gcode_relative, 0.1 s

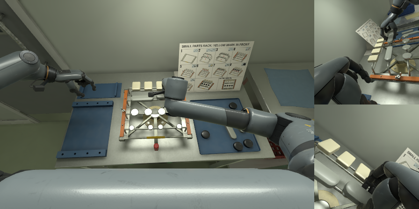R 509 -45 177, 0 0 -100, 100 3 0, 28, tips 17 22 124, 25 66 124, 6 66 124, -13 41 58. L 493 322 231, -12 -23 -97, -64 76 -11, 24, tips 17 -18 124, 26 -74 125, 6 -44 75, -13 -40 66. Base. Head 0 60. Camera 117 0 753, 50 0 -87, 0 -100 0

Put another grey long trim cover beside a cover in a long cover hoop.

T1 G91 G1 X0.1 Y0.1 Z-3.1 A-0.5 B0.0 C1.0 S12.7
